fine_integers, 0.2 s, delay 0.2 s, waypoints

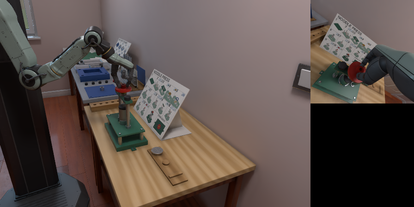R 306 471 1049, -1 1 -100, 13 99 1, 9, tips 20 35 148, 22 74 150, 8 54 76, -14 52 68. Base. Camera 1246 85 1397, -78 47 -40, 51 86 3
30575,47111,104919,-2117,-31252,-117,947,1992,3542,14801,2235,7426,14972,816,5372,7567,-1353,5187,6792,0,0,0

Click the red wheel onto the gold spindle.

30301,47040,105119,-2053,-31305,-121,0,1981,3532,14806,2221,7448,14981,813,5375,7558,-1348,5139,6738,2,0,6
